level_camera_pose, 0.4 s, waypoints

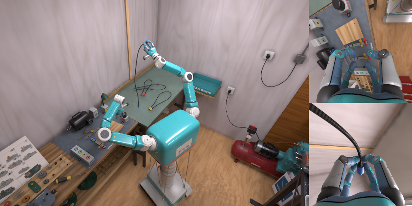R -53 588 1442, -60 -50 62, 64 -77 1, 14, tips 0 -10 122, 11 0 122, 0 17 124, -18 0 124. L -271 1072 1067, -16 97 18, 98 18 -7, 34, tips 0 24 123, 23 0 123, 0 -24 123, -24 0 123. Base. Camera 2226, 2 65 76, 100 -4 0
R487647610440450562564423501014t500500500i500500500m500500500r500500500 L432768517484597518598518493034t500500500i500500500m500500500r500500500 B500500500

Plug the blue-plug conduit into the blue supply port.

R487647610440450562564423501000t500521486i470500477m500463474r537500473
